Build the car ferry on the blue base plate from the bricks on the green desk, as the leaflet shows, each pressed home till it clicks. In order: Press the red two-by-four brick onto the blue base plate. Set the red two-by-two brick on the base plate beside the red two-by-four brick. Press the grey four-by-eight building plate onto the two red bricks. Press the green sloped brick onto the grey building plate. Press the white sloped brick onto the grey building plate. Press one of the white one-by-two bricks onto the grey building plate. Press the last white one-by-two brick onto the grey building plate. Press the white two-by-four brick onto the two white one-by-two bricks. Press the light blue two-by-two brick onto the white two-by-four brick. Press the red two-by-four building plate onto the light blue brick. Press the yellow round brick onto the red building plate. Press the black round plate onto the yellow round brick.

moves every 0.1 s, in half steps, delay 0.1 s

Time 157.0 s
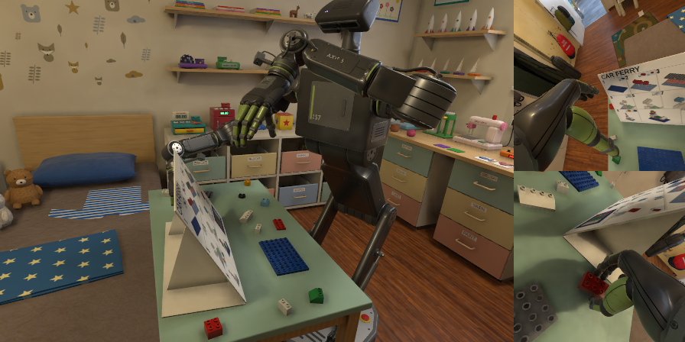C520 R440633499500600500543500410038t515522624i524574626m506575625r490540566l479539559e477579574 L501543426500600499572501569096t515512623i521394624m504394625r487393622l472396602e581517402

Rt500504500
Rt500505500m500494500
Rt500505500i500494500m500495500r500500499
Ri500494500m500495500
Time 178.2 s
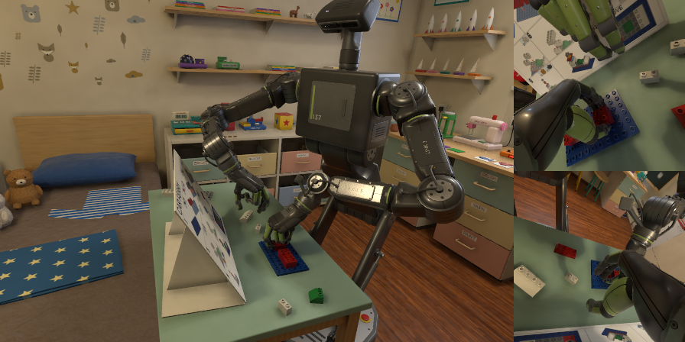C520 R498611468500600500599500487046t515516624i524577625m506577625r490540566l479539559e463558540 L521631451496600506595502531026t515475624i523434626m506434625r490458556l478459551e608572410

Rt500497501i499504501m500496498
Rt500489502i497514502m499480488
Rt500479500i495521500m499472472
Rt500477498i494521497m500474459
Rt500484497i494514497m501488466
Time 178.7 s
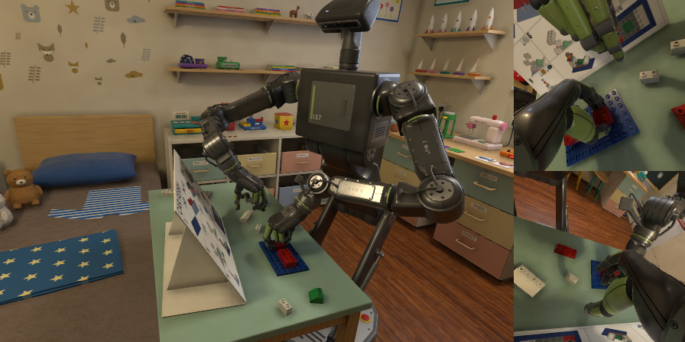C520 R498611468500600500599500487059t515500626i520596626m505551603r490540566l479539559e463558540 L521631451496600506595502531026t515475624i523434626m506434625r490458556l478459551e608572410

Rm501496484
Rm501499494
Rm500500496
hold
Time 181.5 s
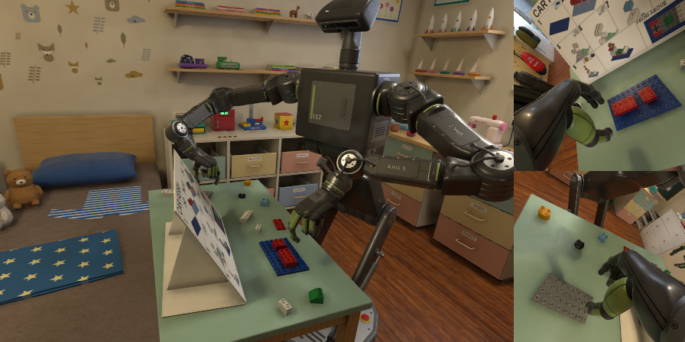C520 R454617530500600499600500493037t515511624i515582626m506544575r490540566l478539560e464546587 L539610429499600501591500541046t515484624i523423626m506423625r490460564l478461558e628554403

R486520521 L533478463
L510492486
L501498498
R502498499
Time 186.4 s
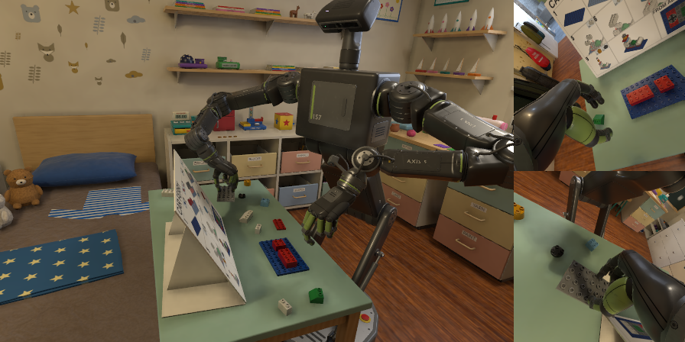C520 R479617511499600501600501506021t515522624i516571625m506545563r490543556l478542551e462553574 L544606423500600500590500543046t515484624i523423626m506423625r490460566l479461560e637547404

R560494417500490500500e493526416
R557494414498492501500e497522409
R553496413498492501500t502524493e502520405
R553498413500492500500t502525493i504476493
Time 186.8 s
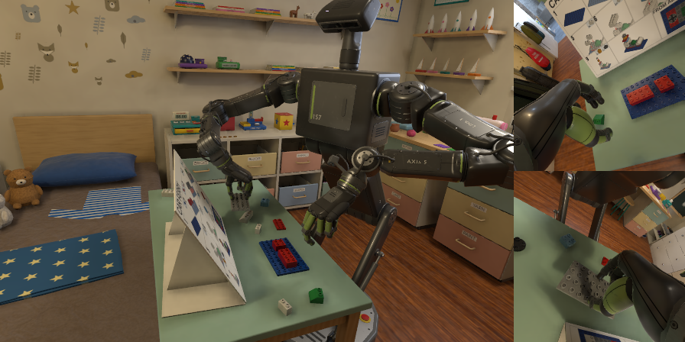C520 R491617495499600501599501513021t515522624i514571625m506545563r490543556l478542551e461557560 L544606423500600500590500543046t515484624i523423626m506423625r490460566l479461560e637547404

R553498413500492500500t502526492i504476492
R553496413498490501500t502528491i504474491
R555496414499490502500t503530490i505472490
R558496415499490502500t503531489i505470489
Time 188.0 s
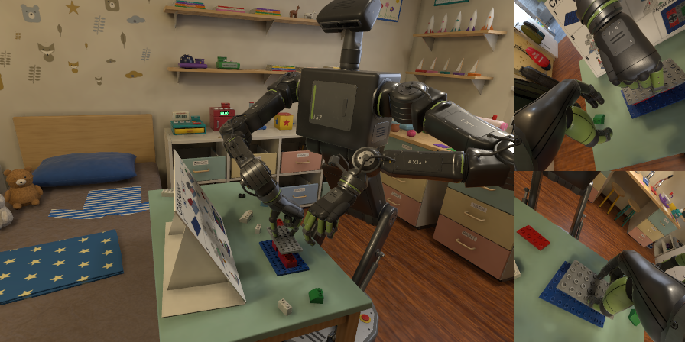C520 R524621443498600501595502531021t516522624i514571625m506545563r490543556l478542551e486563503 L545606422500600500590500543046t515484624i523423626m506423625r490460566l479461560e637547404

hold
hold
hold
hold
hold
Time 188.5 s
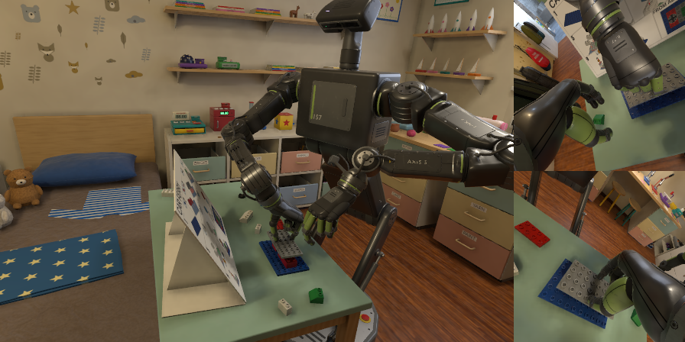C520 R524622443498600500595502531021t516522624i514571625m506545563r490543556l478542551e486563503 L545606422500600500590500543046t515484624i523423626m506423625r490460566l479461560e637547404

R497498505
hold
R497498505
R499498502500498500500
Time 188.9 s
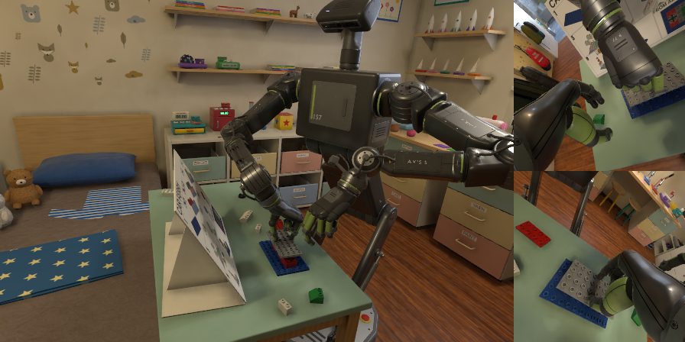C520 R524622444498600500595502531021t516522624i514571625m506545563r490543556l478542551e486563503 L545606422500600500590500543046t515484624i523423626m506423625r490460566l479461560e637547404

hold
R501496502500500500500
R499500504499500498500
R495508504497496497500
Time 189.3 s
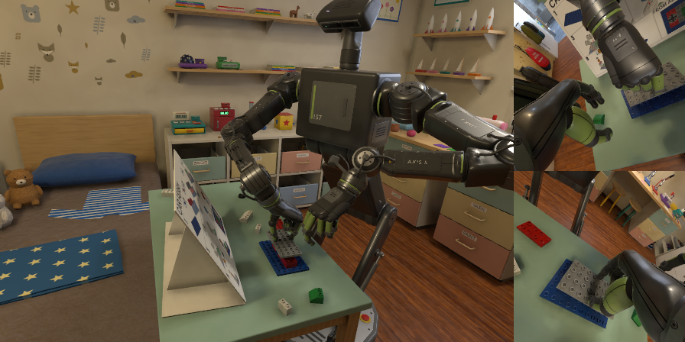C520 R524622444498600501595502531021t516522624i514571625m506545563r490543556l478542551e486563503 L545606422500600500590500543046t515484624i523423626m506423625r490460566l479461560e637547404

R495510504496496495500
hold
hold
hold
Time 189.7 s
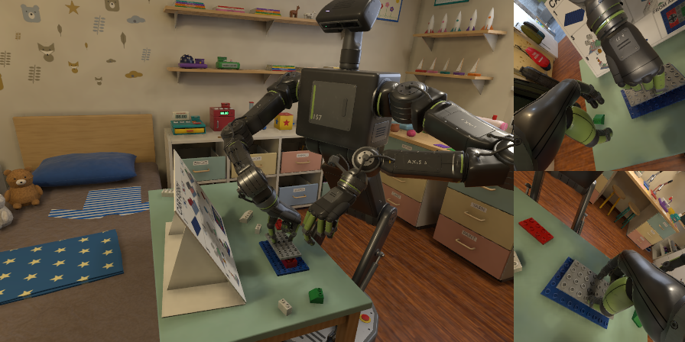C520 R523624444501600499594500533021t516522624i514571625m506545563r490543556l478542551e486564504 L545606422500600500590500543046t515484624i523423626m506423625r490460566l479461560e637547404

R501502502
R502504501499500502500
R502506501
R504504501
R504504501
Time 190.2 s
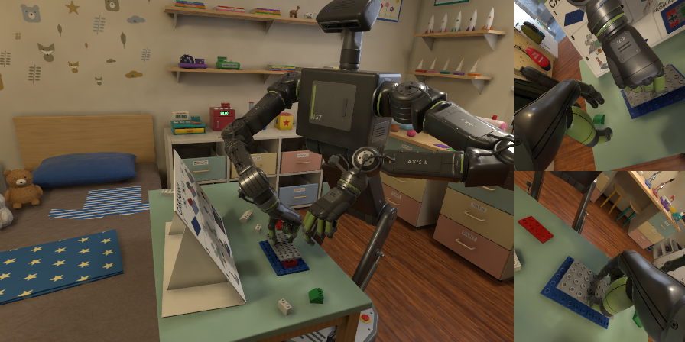C520 R524625443500600498594501533021t516522624i514571625m506545563r490543556l478542551e486564504 L545606422500600500590500543046t515484624i523423626m506423625r490460566l479461560e637547404

R504506501
R502506501
R502506501
hold
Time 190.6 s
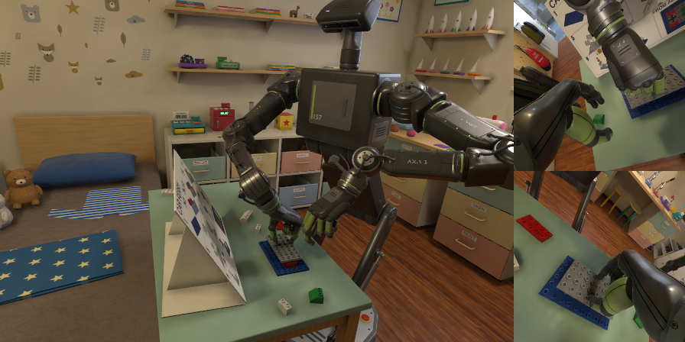C520 R524626443499600498594501533021t516522624i514571625m506545563r490543556l478542551e487565503 L545606423500600500590500543046t515484624i523423626m506423625r490460566l479461560e637547404

hold
R502512501t503534488i506469488
R502520501i506468488
R501526504t501534487i504468487
R496530507
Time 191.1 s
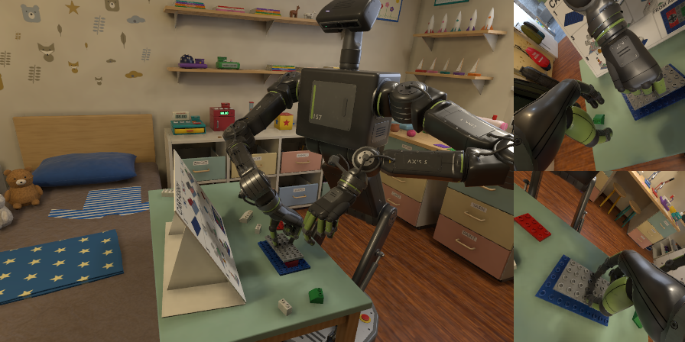C520 R525626442500600498595501532021t520522624i524571626m506545563r490543556l478542551e488565503 L545606422500600500590500543046t515484624i523423626m506423625r490460566l479461560e637547404

R500528506496498507500e501502502
R501526504495500512500
R494526502503500497500
R488524502507500481500
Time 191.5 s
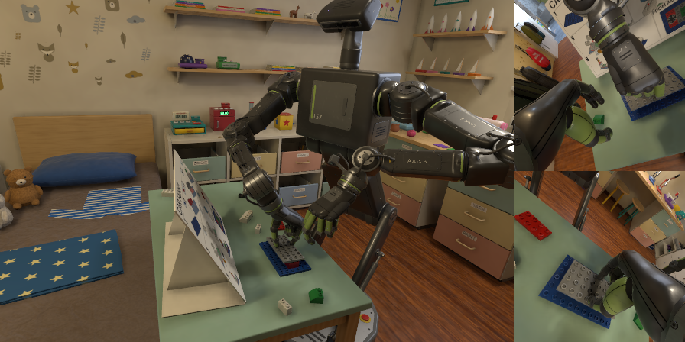C520 R525627443496600496594505533021t515521624i515569624m506545563r490543556l478542551e487564503 L545606423500600500590500543046t515484624i523423626m506423625r490460566l479461560e637547404

R494524502501500498500
R502524506495502516500
R497524505499502504500
R490522501506500486500
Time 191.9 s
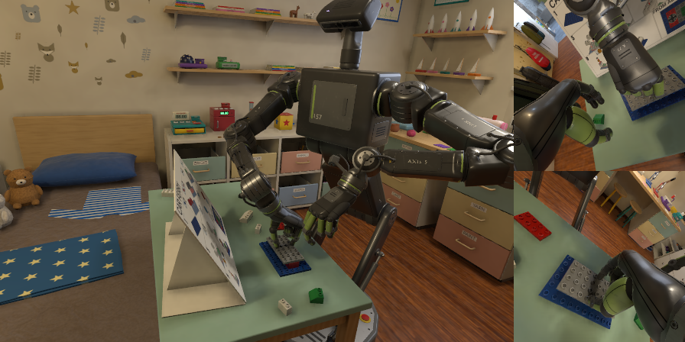C520 R525627443498600497594503533021t515521624i515570624m506545563r490543556l478542551e488565503 L545606423500600500590500543046t515484624i523423626m506423625r490460566l479461560e637547404

R492522502502500493500
R502520506497500509500
R500512506
R497502503501500502500
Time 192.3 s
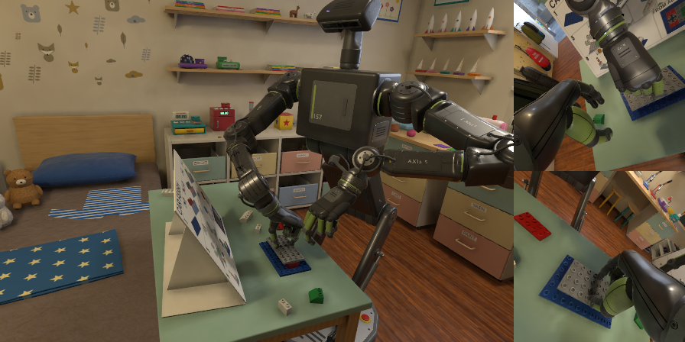C520 R525627443500600498594501533020t515522624i515570624m506545563r490543556l478542551e488565503 L545606423500600500590500543046t515484624i523423626m506423625r490460566l479461560e637547404

R495498504
R497498503500500500500
hold
hold
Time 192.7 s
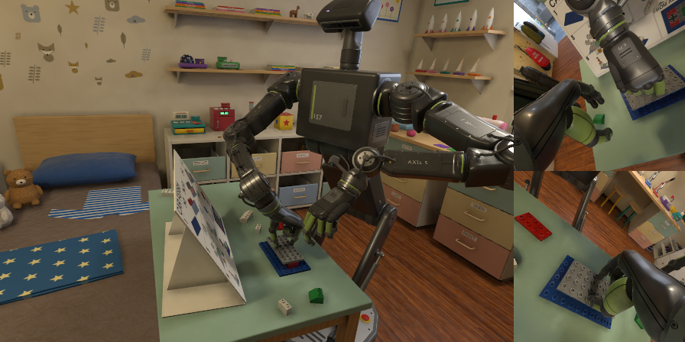C520 R524627443500600499594501533020t514522624i515570625m506545563r490543556l478542551e488565503 L545606422500600501590500543046t515484624i523423626m506423625r490460566l479461560e637547404

Rt504533489i505469488l499500500 Lt500501500i500499500m500499500
R499496502t503525493i504477493m500500503r500499502l500499501
Rt501506499i501496499m500499506r500497504l501498505
R501496502t501493500i498508500m500501508r500498508l501498504
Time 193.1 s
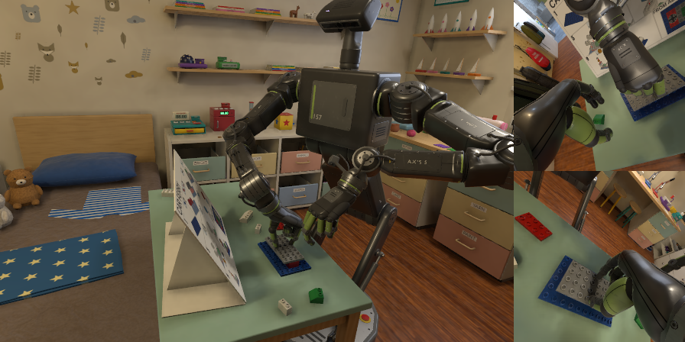C520 R524627443500600499594501533020t514522624i517570625m506545563r490542557l478542551e488565503 L545606422500600500590500543047t515485624i523422626m506422625r490460566l479461560e637547404

Rt502490501i499511501m500500506l501499506
R501496504t502489501i499512501m500500505r500500504
Ri499508500m500499504r500500502l500499502
Rt500499500i499504500l500500501
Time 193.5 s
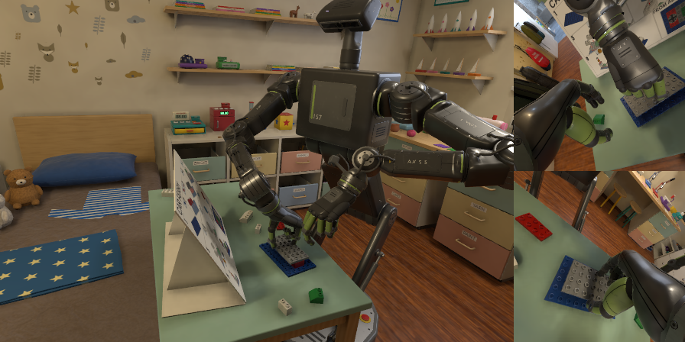C520 R524627443500600498594501533035t515513625i515581626m506544573r490540565l479539559e487565503 L545606422500600500590500543048t515485624i523422626m506422625r490460566l479461560e637547404

Rt500501500l500500501
R501496502i500501500 L500498500498494501500
R501492502 L498498486498474501500
R501484502i500499500 L498500471500452500500
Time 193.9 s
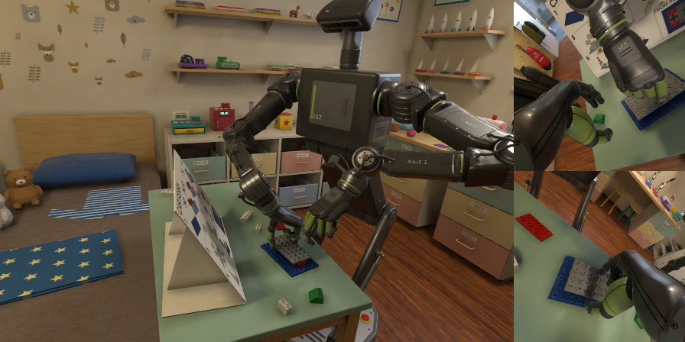C520 R524626443500600499594501533036t515513625i515584626m506544575r490540566l479539559e487565503 L545606422500600500588500547048t515485624i523422626m506422625r490460566l479461560e636548403

R499472502i500498500 L497508461500438500500e465522494
R498460507500502500500e482482503 L496518459499436498500e456526494
R487450527500508500500i500498500e461480524 L494522460499436498500
R473444550500512500500 L496522459498434499500
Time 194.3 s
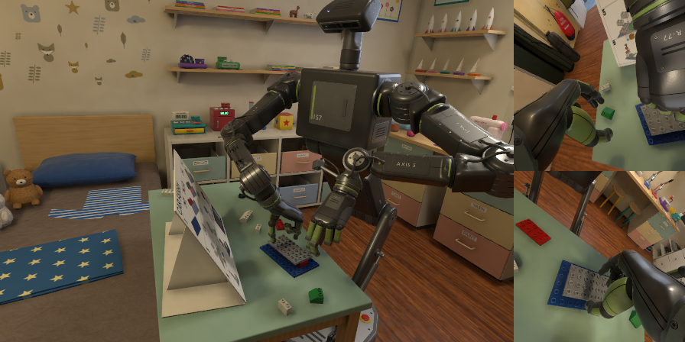C520 R524621443500600498595501533035t515513625i515582626m506544575r490540566l479539560e485563504 L544608414500600501564500577048t515485624i523422626m506422625r490460566l479461560e630552403

R462446574500518500500 L496524459498434499500
R457450586502522499500 L495528464498438499500
R455452591501524498500 L497538470498448501500
R455454593501524498500 L499544477498462501500
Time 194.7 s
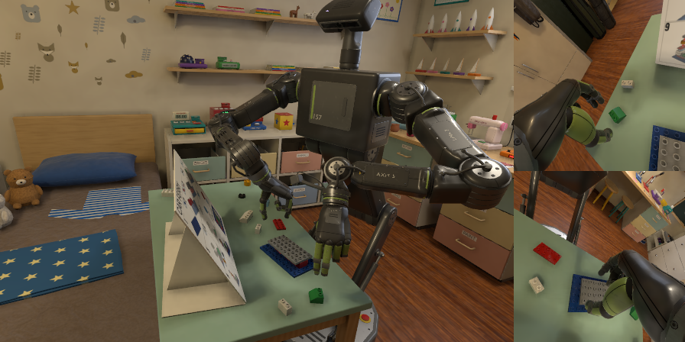C520 R517609457499600498598501520035t515513625i515581626m506544575r490540566l479539560e471560520 L543614405500600500520500598048t515485624i523422626m506422625r490460566l479461560e620559404

R455456593502524499500e454474608 L501528489500480500500
R453454594502524499500
R453454592502524499500 L501498502
R453456592502524499500
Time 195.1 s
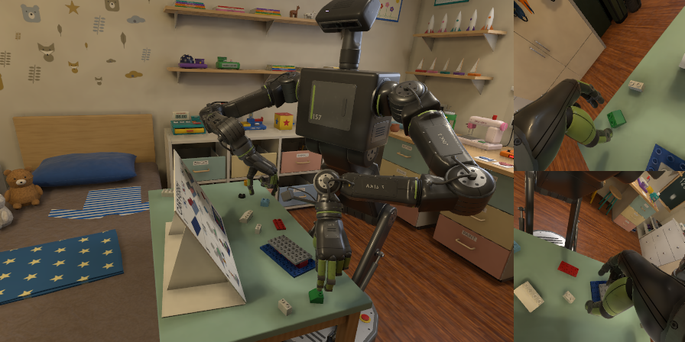C520 R506598480499600498600501500035t515513625i515581626m506544575r490540566l479539560e460553551 L542621401499600501502499600048t515485624i523422626m506422625r490460566l479461560e617564406

R455456591502524499500
R454456589504524499500
R455456587504522499500
R461460579502520499500
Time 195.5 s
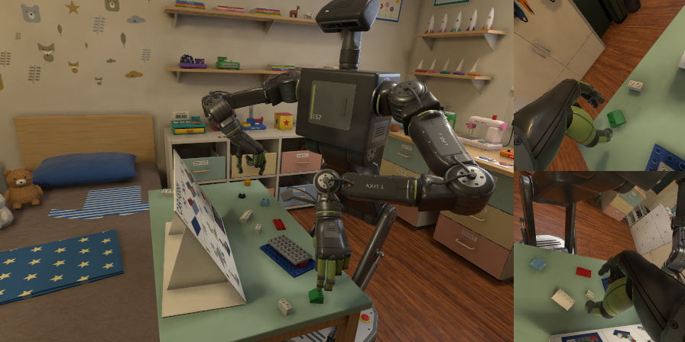C520 R495589500499600500598500481035t515513625i515581626m506544575r490540566l479539560e460545576 L542620401500600500502500600048t515485624i523422626m506422625r490460566l479461560e617564406

R477476549500512500500
hold
R499498498502500499500
R501498498
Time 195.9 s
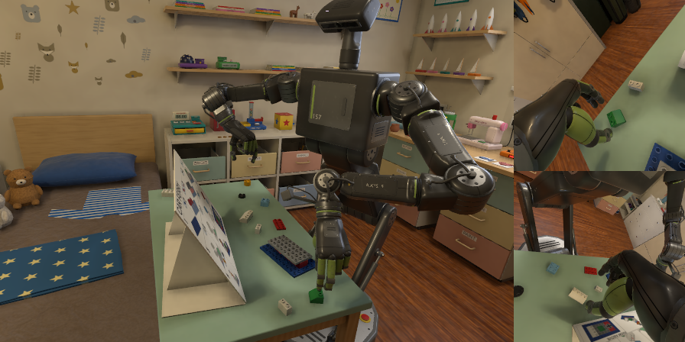C520 R491585508499600499597500474035t515513625i515581626m506544575r490540566l479539560e462541585 L542620402500600500502500600048t515485624i523422626m506422625r490460566l479461560e617564406

L502504499
L500524500498502501500e494504502
L498548499
L498548499500502500500
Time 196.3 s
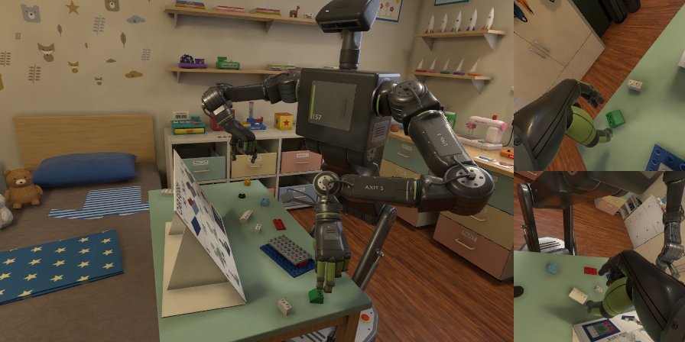C520 R491585508500600500597500474035t515513625i515581626m506544575r490540566l479539560e462541584 L542623401500600500503500600048t515485624i523422626m506422625r490460566l479461560e616564406

L500540500t500499500i500501500
L502528499t500493499i500504499m500503499r500500499l500500499
L502518501t500499500i500501500m500501500r501500500l500500499
L502508501t501492499i500504499m500504499r500500499
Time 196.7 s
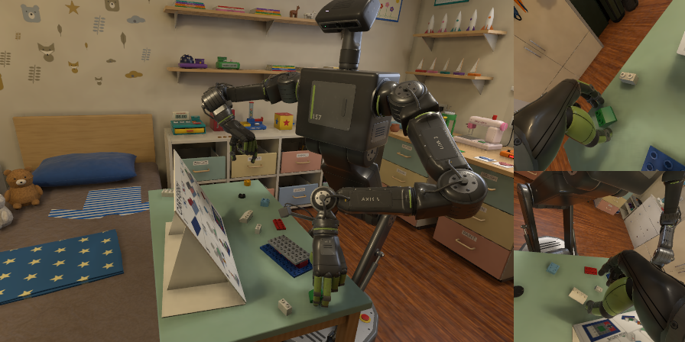C520 R491585508500600500597500474035t515513625i515581626m506544575r490540566l479539560e462541584 L541632401500600500504500600045t515483624i523423625m506423625r490460566l479461560e615567407

L502502501t500502500i500499500m500500501r500500501l500500501
Li500499500
Lt500497501i500504501m500504501
Lt500496500i500504500
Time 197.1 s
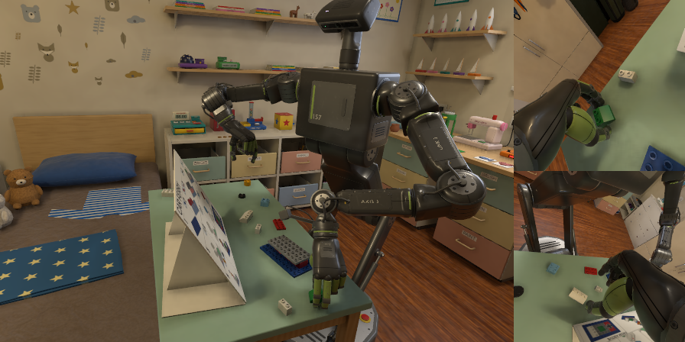C520 R491585508500600500597500474035t515513625i515581626m506544575r490540566l479539560e462541584 L541634401500600500504500600043t515482624i523424625m506424626r490460566l479461560e615568408

Lt500496500i500505500m500506499
Lt500496500i500506500m500506500
Lm500506500
Lt500496500i500506500m500505500
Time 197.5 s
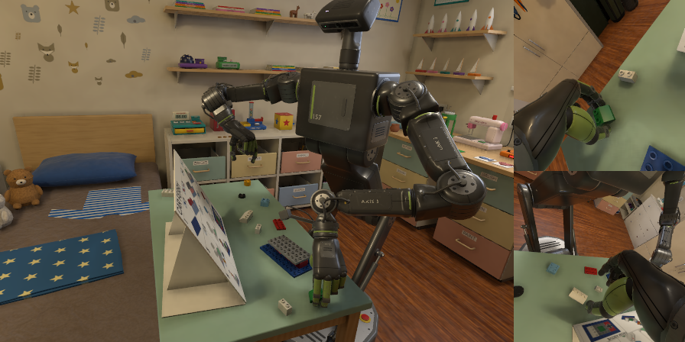C520 R491585508500600500597500474035t515513625i515581626m506544575r490540566l479539560e462541584 L541634401500600500504500600031t515477624i523431626m506431625r490460567l479461560e616568408

Lt500495499i500503499m500503499r500500499l500500499
Lt501483496i499507498m500507497r500500497l500500498
Lt502472491i498512496m499512495l501500497
Lt503470489i498514495m499513494r500500497
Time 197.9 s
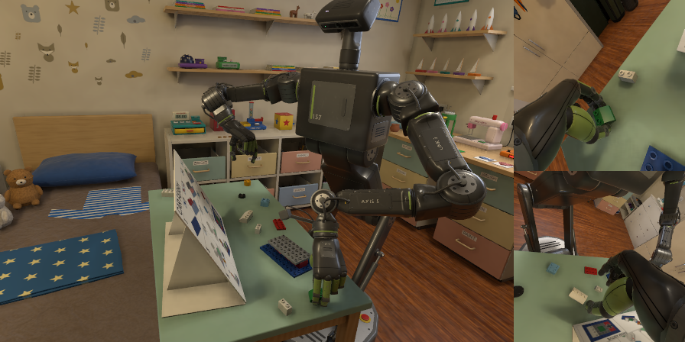C520 R491585508500600500597500474035t515513625i515581626m506544575r490540566l479539560e462541584 L541634401500600500504500600027t515476624i524433625m506433626r490460565l478461559e616568408

L501496502t503470489i498516495m499515493r500500497l501499497
L501486502m500515494r500500497
L500472500r500500497l500500498
L502456499r500500497l500500498
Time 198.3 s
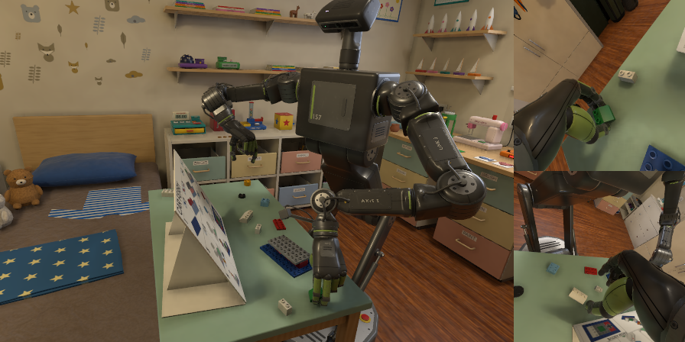C520 R491585508500600500597500474035t515513625i515581626m506544575r490540566l479539560e462541584 L541633401500600500504500600026t515474624i523433625m506434625r490460561l479460555e616568408

L502446499
L502462499r500499497l500499498e499482490
L502486499
hold
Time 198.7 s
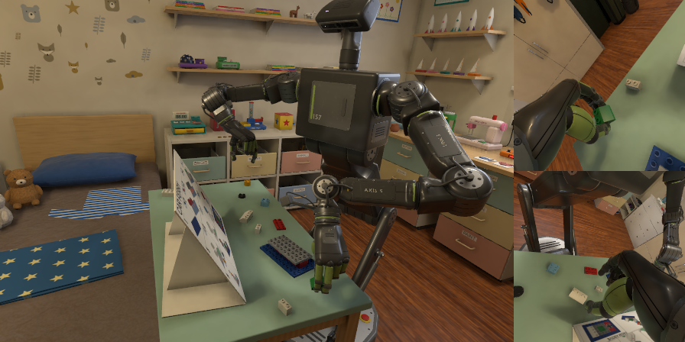C520 R491585508500600500597500474035t515513625i515581626m506544575r490540566l479539560e462542584 L542624401500600500504500600026t515474624i523433625m507433625r490459558l479460553e616564405

Lr499499499l500499499
L498494507500504500500
L489482533500524500500
L477470561500546500500r500498499
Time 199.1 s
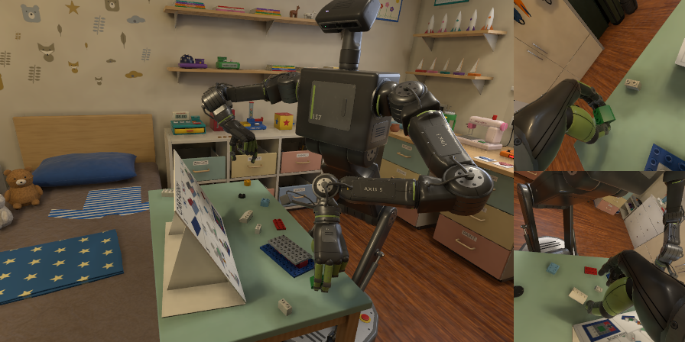C520 R491585508500600500597500474035t515513625i515581626m506544575r490540566l479539560e462541584 L541623402500600500507500600026t515474624i523433625m507433625r490458557l478459551e616564405

L470470578500560500500
L467480585500566500500
L465488584500568500500e488492495
L464494582502568499500e484490495
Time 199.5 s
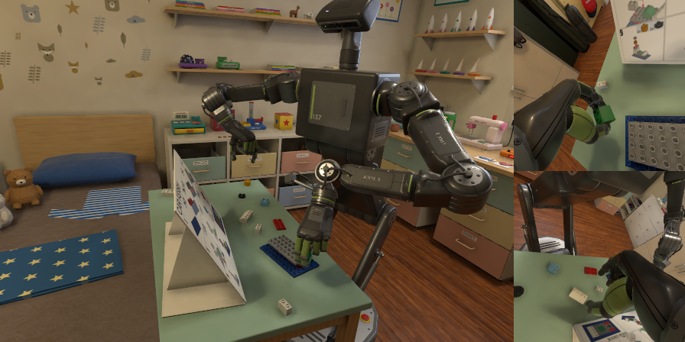C520 R491585508500600500597500474035t515513625i515581626m506544575r490540566l479539560e462541584 L534618419501600499550500586026t515474624i523433625m507433625r490457556l478459551e615563405

L468496581502568499500e484492495
L472498580502566499500e482496497
L473506577502562501500e481500500
L479516567502554501500e480502502
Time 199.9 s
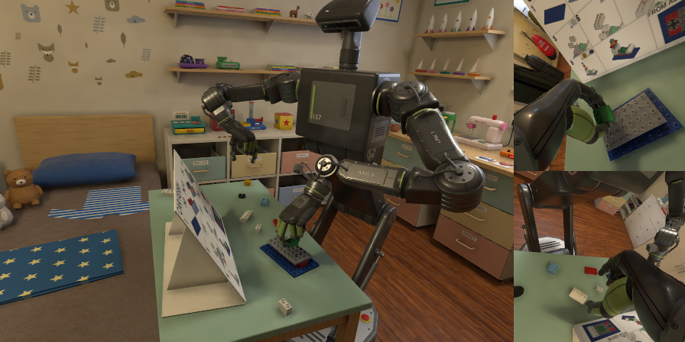C520 R491585508500600500597500474035t515513625i515581626m506544575r490540566l479539560e462541584 L527618437501600499586499551026t515474624i523433625m507433625r490457556l478459551e611561404

L489524539500532500500
L498524513
L504516501
hold
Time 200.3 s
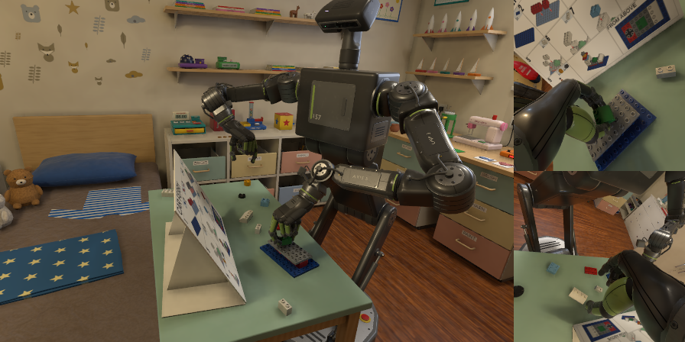C520 R491585508500600500597500474035t515513625i515581626m506544575r490540566l479539560e462541584 L525623444501600499594499533026t515474624i523433625m507433625r490457556l478459551e608563405

L502498499501500502500
hold
L502498499
L504498499500498500500
L508498498500488500500
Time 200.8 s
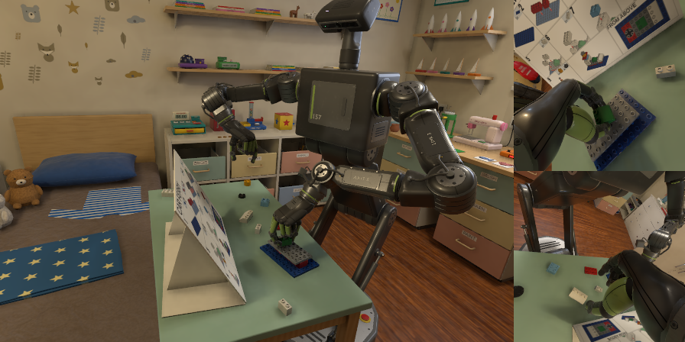C520 R491585508500600500597500474035t515513625i515581626m506544575r490540566l479539560e462541584 L525623444500600499594500533026t515474624i523433625m507433625r490457556l478459551e608563405

L511496496501478502500
L514496498501474502500
L516496497501474502500
L514498498501476502500
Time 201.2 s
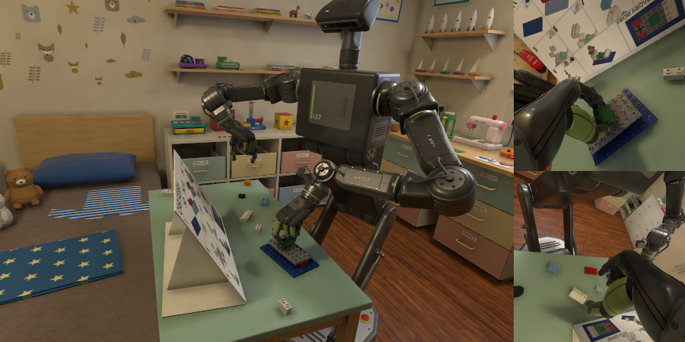C520 R491585508500600500597500474035t515513625i515581626m506544575r490540566l479539560e462541584 L527623443500600500589500545026t515474624i523433625m507433625r490457556l478459551e609566406

L512502498500480500500
L508502500
hold
hold
